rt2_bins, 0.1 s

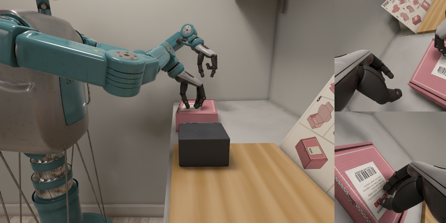R 573 24 907, 1 1 -100, 100 5 1, 16, tips 15 31 124, 24 62 126, 6 63 126. L 667 189 1002, -2 -12 -99, -78 63 -6, 18, tips 15 -24 124, 15 -70 126, 6 -44 74. Base. Camera 455 -767 1118, 3 96 -28, 100 -4 -4

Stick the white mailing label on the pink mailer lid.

0 128 127 133 128 128 128 202 128 127 128 128 130 128 128 129 128 128 128 128 128 128 128 208 128 128 128 128 128 128 128 128 128 128 128 128
